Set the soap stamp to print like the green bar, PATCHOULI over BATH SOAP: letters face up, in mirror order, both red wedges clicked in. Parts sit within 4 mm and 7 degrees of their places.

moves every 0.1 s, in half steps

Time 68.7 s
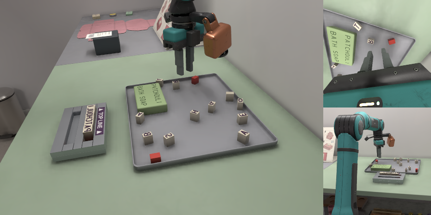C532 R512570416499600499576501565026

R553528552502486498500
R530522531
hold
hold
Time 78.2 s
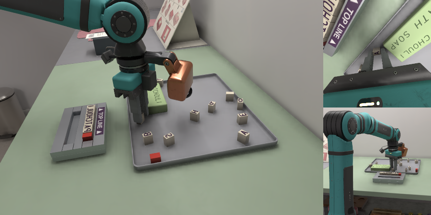C532 R480581374500600500542500591019

R498496500
R500496500500500500500
R500494500
R498476500
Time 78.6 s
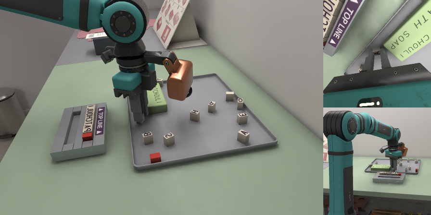C532 R480580374500600500542500591019

R496456500
R492438501500494500500
R486434502500484500500
R476442503500466500500
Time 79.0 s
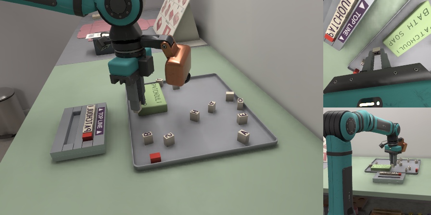C532 R478571374500600500537500593019

R464456504500448500500
R452474506500430500500
R442486507500420500500
R438496508500412500500
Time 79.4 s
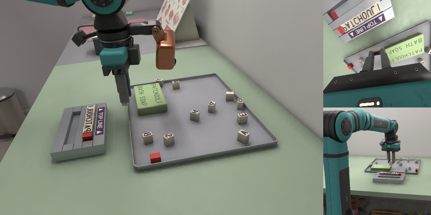C532 R471567375500600500498500600019

R437496510500410500500
R437498510500408500500
R437498510500408502500
R435498508500408502500
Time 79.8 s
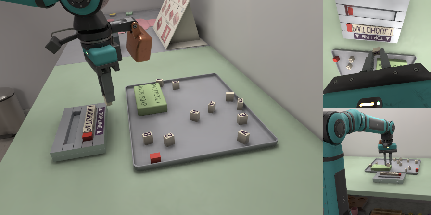C532 R460567377500600500447500585019

R436498508500408500500
R435498508500408500500
R437498510500408500500
R437498510500408502500
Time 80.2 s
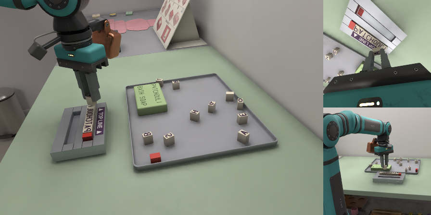C532 R450567378501600500411501545019

R439500510500410502500
R440504507500416502500
R448506506500426500500
R458512505500440500500
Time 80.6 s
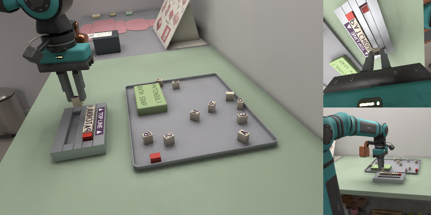C532 R441568379500600500400500499019

R470514504500456500500
R480512502500474500500
hold
hold
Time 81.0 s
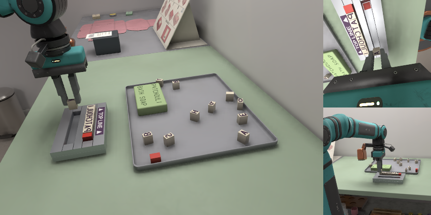C532 R438570380500600500401500483019

hold
hold
R498512498
R500526496
R500536496
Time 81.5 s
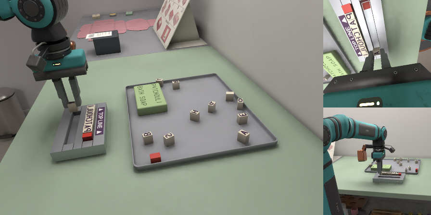C532 R438572379500600500401500483019

R500534496
R498526496
R498518496
R498510498
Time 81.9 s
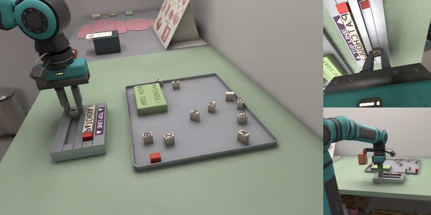C532 R438577379500600500401500483019

R500504498500500500510
R498500500500500500507
hold
R498498500
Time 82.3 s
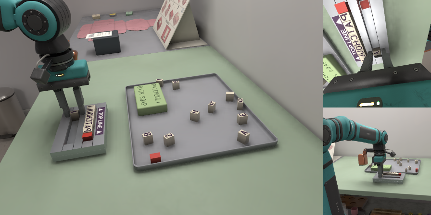C532 R438578379500600500401500483026

R498496500
R498482500
R500466500
R508458501500508500500
R522460499500518500500
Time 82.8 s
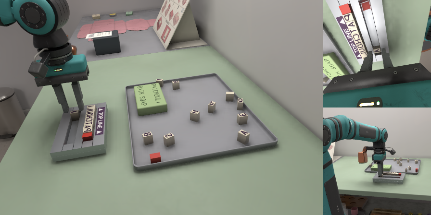C532 R438574379500600500401500484026

R546468500500536500500
R571478501500552500500
R597486502500572500500
R613494502500584500500
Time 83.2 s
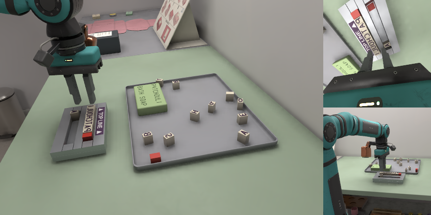C532 R448569379500600500401500511026

R623496503500592500500
R625498503500596498500
R627498502500596498500
R627498502500596498500
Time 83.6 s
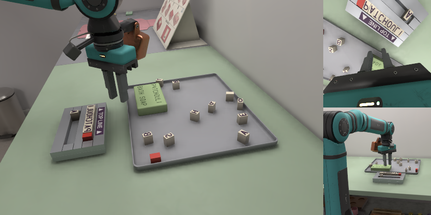C532 R469569379499600500421500561026

R627498502500596498500
R627498502500596498500
R627498502500596498500
R627498502500596498500
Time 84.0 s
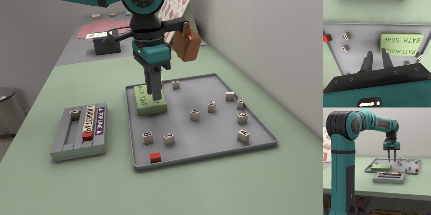C532 R491569380500600500466500594026

R627498502500596498500
R625500503500596498500
R617508502500590498500
R603516503500580498500
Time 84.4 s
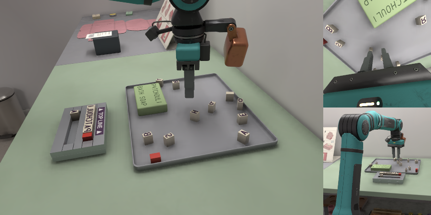C532 R513569380500600500521500598026

R581524502500562500500
R559528501500546500500
R534522500500526500500
R514512500500512498500
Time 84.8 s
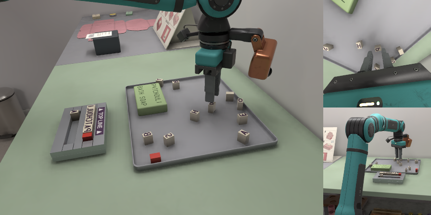C532 R525574381499600500550500587026

hold
hold
hold
hold
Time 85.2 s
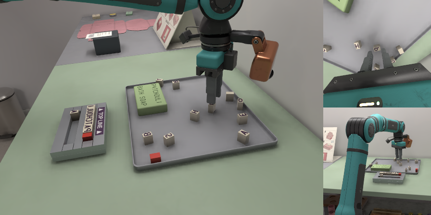C532 R525575381500600500551500586026

R498506500
R498516500
R498526500500498500500
R500532500
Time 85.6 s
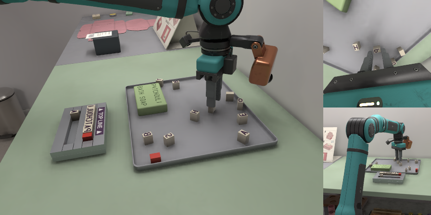C532 R525578381500600500551500586026

R500522500
R498512500500500500474
hold
R498498500
hold
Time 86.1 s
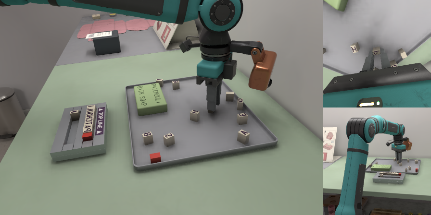C532 R525580381500600500550500586019

R498494500
R498478500
R496456500
R488438499500492500500
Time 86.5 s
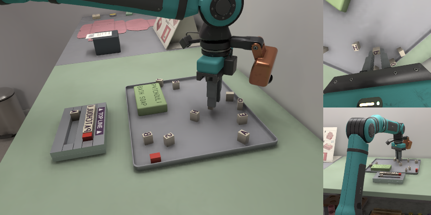C532 R525577381500600500550500586019

R474432499500482500500
R450440500500464500500
R426456501500448500500
R402474502500428500500
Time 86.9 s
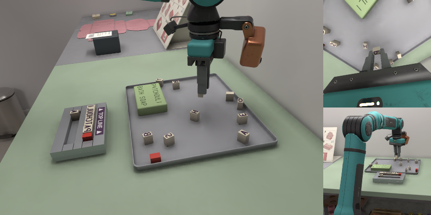C532 R517568381500600500530500595019

R383486502500416500500
R373494504500408500500
R370496504500406500500
R368498504500404502500
